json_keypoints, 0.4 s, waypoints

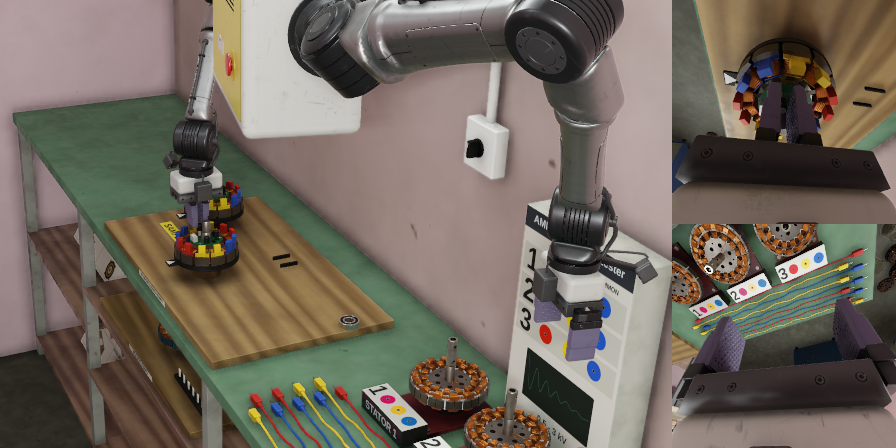R 301 -447 1135, 0 0 -100, 0 -100 0, 94. L -80 448 931, 0 0 -100, 97 23 0, 10. Base. Camera -350 -1648 1893, 24 88 -42, 97 -24 4
{"right": {"points": [301.3, -446.7, 1254.6, 301.3, -389.7, 1134.6, 301.3, -503.7, 1134.5]}, "left": {"points": [-80.7, 447.5, 1051.1, -65.5, 451.2, 931.2, -95.1, 444.1, 931.0]}, "base": [0.0, 0.0, 0.000]}

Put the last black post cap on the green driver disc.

{"left": {"points": [-80.6, 447.9, 1043.4, -70.3, 450.6, 923.5, -90.1, 445.8, 923.4]}}
